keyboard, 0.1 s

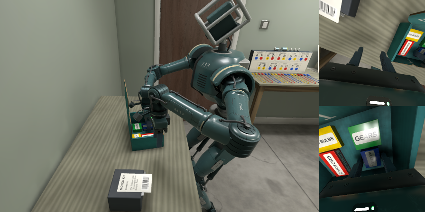R -50 614 864, 1 100 0, -22 0 98, 54. L 4 497 602, 0 100 0, -23 0 97, 50. Base. Camera 635, 1 49 87, 100 -2 0

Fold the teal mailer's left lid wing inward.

R> a1 r24 w4
